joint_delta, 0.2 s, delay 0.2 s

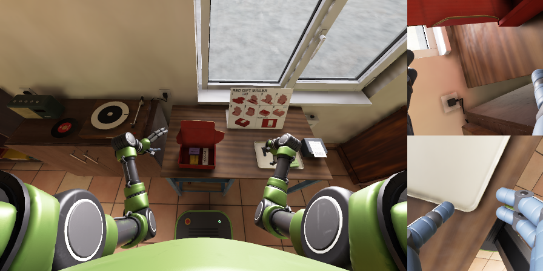R joints 27 3 94 22 -79 123, 468 -401 95, -16 -13 -98, -86 -46 20, 47, tips 0 -32 145, 12 31 146, -12 31 146. L joints 21 -2 107 16 -97 -61, 536 248 194, 62 -58 -53, -39 36 -85, 126, tips 0 75 145, 12 -74 147, -12 -74 147. Torso joints 714. Base. Head 0 58. Camera 102 0 946, 53 0 -85, 0 -100 0

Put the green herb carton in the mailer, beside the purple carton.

R646597359525556487501t500500500i500500500m500500500 Li500500500m500500500 B500500500
